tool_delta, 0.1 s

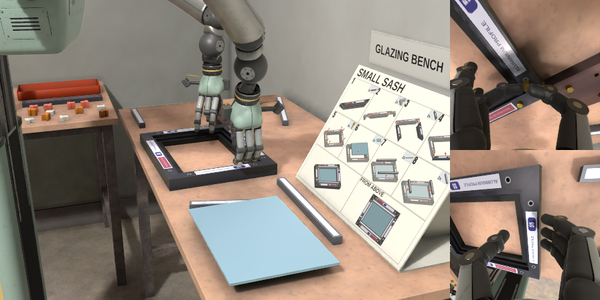R 34 470 1250, -9 96 28, 32 29 -90, 50, tips 0 -35 145, 23 33 147, 0 33 147, -23 33 146. L -42 496 1577, 0 100 0, 31 0 95, 6, tips 0 14 129, 23 -79 145, 0 -9 131, -23 -78 145. Base. Camera 548, 0 35 94, 100 1 0

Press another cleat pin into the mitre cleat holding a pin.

R500500500500500500499t500500500i500500500m500500500r500500500 L500500500500500500494t500494497i500500500m500509495r500500500 B500500500
